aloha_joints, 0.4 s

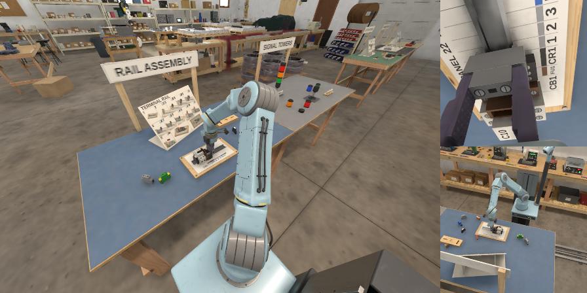R joints 51 41 38 102 -48 57 -103, 523 -221 943, 0 0 -100, -100 0 0, 35. Torso joints 528. Base. Camera 5 133 1522, 58 -46 -67, -62 -78 0
[0.898, 0.716, 0.668, 1.782, -0.836, 0.991, -1.796, 0.49, 0.528, 0.000, 0.000, 0.000]

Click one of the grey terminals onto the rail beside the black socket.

[0.880, 0.722, 0.654, 1.796, -0.844, 0.971, -1.759, 0.00, 0.528, 0.000, 0.000, 0.000]
